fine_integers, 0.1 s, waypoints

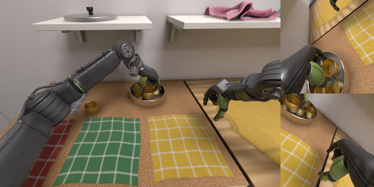R 403 -289 903, 1 0 -100, 100 0 1, 42, tips 15 7 124, 15 86 126, 6 44 74, -10 40 66, -22 40 59. L 555 -70 890, 10 2 -100, -17 99 0, 35, tips 15 -12 124, 15 -79 125, 6 -45 63, -10 -43 56, -22 -42 51. Base. Head -3 38. Camera 108 -7 1222, 79 -4 -62, -5 -100 0
40312,-28872,90270,22218,22163,94,4229,1495,750,12414,1524,8596,12556,636,4360,7397,-992,4007,6588,-2163,3951,5915,55537,-6999,88988,-2621,30336,141,3480,1485,-1233,12416,1478,-7939,12539,632,-4486,6301,-993,-4253,5592,-2190,-4210,5091,0,0,0,-518,6630

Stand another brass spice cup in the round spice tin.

40350,-28841,90308,22216,22165,89,4223,1492,680,12415,1445,8660,12552,638,4361,7408,-997,4092,6565,-2144,3953,5925,55564,-6926,87204,-2648,30323,113,1959,1529,-2756,12219,1616,-6431,12324,634,-4495,6302,-1003,-4274,5565,-2124,-4118,5147,-21,18,0,-513,6711
